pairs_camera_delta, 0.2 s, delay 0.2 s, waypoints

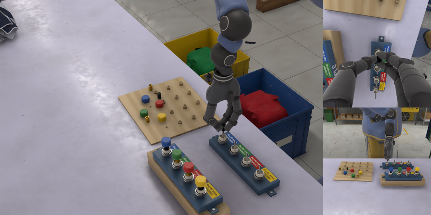R 193 54 1715, 5 78 62, 87 -34 36, 1, tips 0 -13 176, 15 11 178, -15 11 178. Base. Camera 2124, -4 -78 -62

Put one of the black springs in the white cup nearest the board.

position x=+2 y=+20 z=+16 rotation rx=+0.2 ry=-0.1 rz=+0.1 grip=-1 thumb thumb_x=+0 thumb_y=+1 thumb_z=+0 index index_x=+0 index_y=+0 index_z=+0 middle middle_x=+0 middle_y=+0 middle_z=-1 | base forward=+0 left=+0 turn_left=+0.0
